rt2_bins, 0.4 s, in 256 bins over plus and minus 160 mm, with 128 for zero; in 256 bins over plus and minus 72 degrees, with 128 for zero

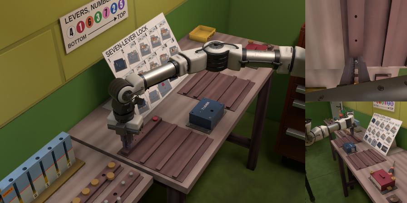R 691 501 24, -1 0 -100, -95 -32 1, 9. Base. Camera 15 1150 882, 52 -61 -59, -78 -63 -4

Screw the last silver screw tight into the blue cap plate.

0 128 128 135 128 128 128 255 128 128 128
